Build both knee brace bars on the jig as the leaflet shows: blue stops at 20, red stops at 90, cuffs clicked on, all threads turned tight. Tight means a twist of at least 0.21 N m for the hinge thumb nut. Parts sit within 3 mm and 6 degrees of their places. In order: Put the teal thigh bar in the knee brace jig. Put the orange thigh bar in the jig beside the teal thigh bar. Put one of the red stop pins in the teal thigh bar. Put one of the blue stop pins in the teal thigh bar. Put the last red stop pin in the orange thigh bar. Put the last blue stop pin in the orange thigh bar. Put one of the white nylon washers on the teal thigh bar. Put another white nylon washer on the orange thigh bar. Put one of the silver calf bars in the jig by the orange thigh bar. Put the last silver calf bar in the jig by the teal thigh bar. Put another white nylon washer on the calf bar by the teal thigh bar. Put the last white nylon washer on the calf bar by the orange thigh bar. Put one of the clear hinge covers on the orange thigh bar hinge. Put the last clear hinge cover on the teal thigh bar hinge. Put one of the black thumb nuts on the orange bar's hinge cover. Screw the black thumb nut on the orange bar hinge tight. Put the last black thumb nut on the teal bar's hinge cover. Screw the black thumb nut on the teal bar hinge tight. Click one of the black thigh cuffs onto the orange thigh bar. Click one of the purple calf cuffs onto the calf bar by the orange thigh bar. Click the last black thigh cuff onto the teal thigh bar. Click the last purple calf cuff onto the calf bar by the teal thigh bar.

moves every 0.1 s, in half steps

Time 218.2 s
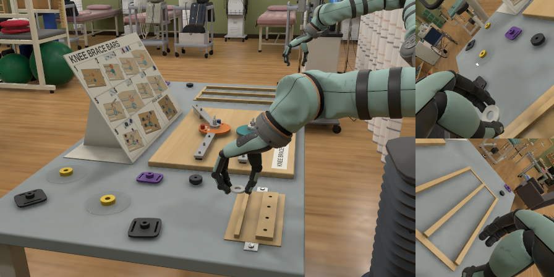C522 R588575636500600500402500522042t513512605i518567605m503567605e682515622 L517583413497600501598503482022t513479605i520445606m505444605e607530376

L495472590501488498500t501491498i500504499e452504524
L494486598500488500500t501490497i500505498m500505498e439510533
L494496600500488500500t501489497e436512539
L496498600500488500500
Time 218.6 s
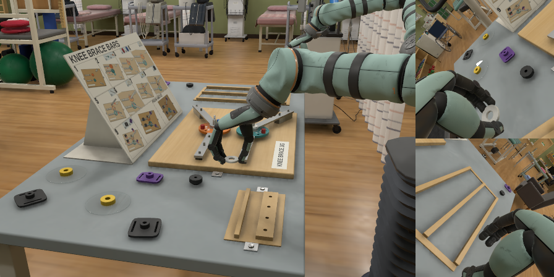C522 R587575636500600500402500522042t513512605i518567605m503567605e682515622 L515579434498600500600502491021t513479604i520445605m505444605e596531382

L496498600500488500500
L496498600500488500500
L496498600500488500500
L496498600502486501500
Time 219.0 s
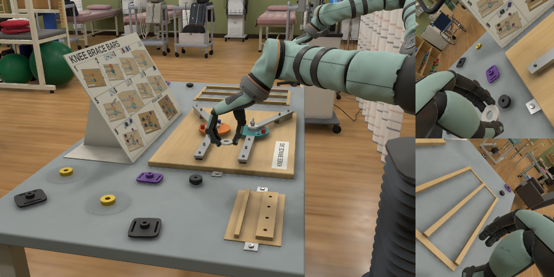C522 R587575636500600500402500522042t513512605i518567605m503567605e682515622 L514579457499600500600501501021t513478604i521445605m505444605e581533395

L494498600502486501500e442498584
L494498598500488500500
L496498598500488500500
L496498598500488500500
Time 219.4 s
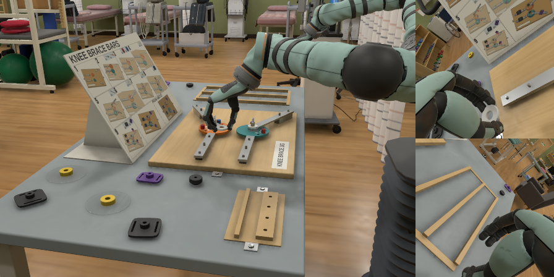C522 R587575636500600500402500522042t513512605i518567605m503567605e682515621 L512580479499600500599501511021t513478604i521445605m505444605e570533414

L496498598502488501500
L494498598502488501500
L494498598500488500500
L494496598500488500500
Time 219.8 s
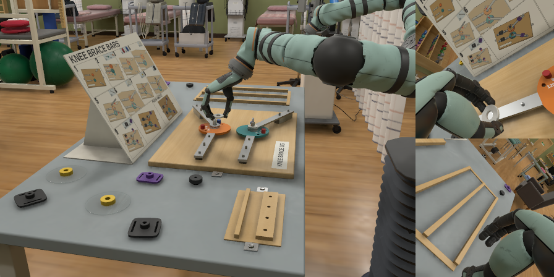C522 R587575636500600500402500522042t513512605i518567605m503567605e682515621 L510580502500600500598500521021t513478604i521445605m505444605e564533438

L496498594502488501500
L498498586502488501500
L499498566501492502500
L498498545501494502500
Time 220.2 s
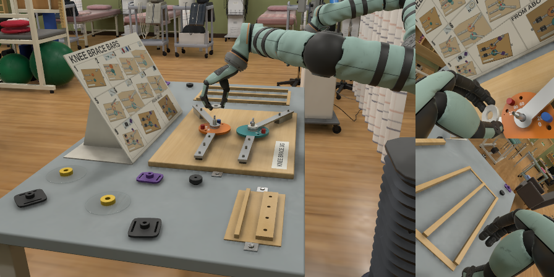C522 R587575637500600500402500522042t513512605i518567605m503567605e682515621 L509580521501600500596499529021t513478604i521445605m505444605e566534460

L499498520
hold
Lt500491498m500504499
Lt500493498i499503499
